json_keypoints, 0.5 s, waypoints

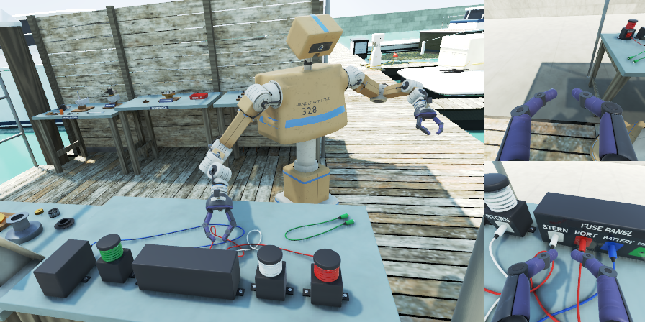R 355 -674 948, 70 -42 -58, -51 -86 0, 20, tips 0 -19 146, 0 18 146. L 404 370 1069, 72 -51 -47, -58 -81 -1, 23, tips 0 20 146, 0 -19 146. Base. Camera 1090 -943 1562, -81 42 -41, 49 87 -8
{"right": {"points": [271.4, -623.9, 1017.5, 365.8, -656.7, 948.1, 345.2, -691.4, 948.2], "thumb": [0.0, -18.9, 145.5], "index": [0.0, 18.0, 146.1]}, "left": {"points": [317.7, 431.6, 1125.0, 391.7, 352.8, 1068.6, 416.6, 387.6, 1068.8], "thumb": [0.0, 20.2, 145.7], "index": [0.0, -19.2, 146.2]}, "base": [0.0, 0.0, 0.000]}

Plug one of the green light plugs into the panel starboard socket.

{"right": {"points": [278.2, -551.3, 1021.2, 374.5, -523.5, 951.9, 377.2, -565.5, 951.7], "thumb": [0.0, -20.0, 145.7], "index": [0.0, 19.6, 146.7]}, "left": {"points": [318.0, 431.5, 1125.3, 392.0, 352.8, 1068.8, 416.6, 387.3, 1068.9], "thumb": [0.0, 19.4, 146.4], "index": [0.0, -19.3, 146.2]}, "base": [0.0, 0.1, 0.000]}
